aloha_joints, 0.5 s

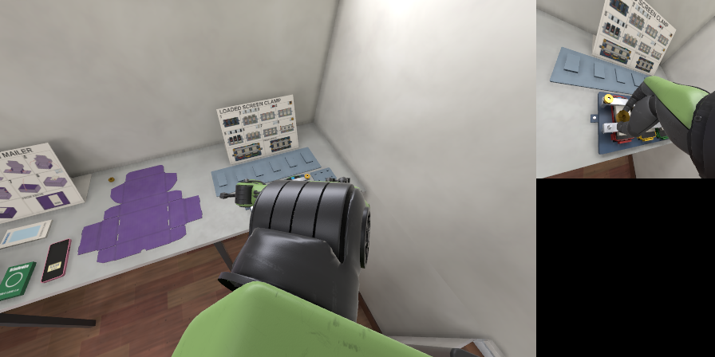R joints -23 41 104 -80 96, 306 -465 130, 0 0 -100, 19 -98 0, 11, tips 15 29 124, 15 65 125, 7 45 63, -10 43 56. Torso joints 911. Base. Head -68 53. Camera 78 -70 859, 23 -56 -79, -93 -37 0
[-0.393, 0.708, 1.815, -1.391, 1.675, 0.12, 0.015, 0.029, 0.124, 0.015, 0.065, 0.125, 0.007, 0.045, 0.063, -0.010, 0.043, 0.056, 0.911, 0.000, 0.000, 0.000, -1.191, 0.918]

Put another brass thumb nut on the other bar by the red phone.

[-0.392, 0.710, 1.815, -1.391, 1.676, 0.00, 0.016, 0.038, 0.121, 0.017, 0.055, 0.122, 0.007, 0.045, 0.062, -0.010, 0.044, 0.056, 0.887, 0.000, 0.000, 0.000, -1.188, 0.918]
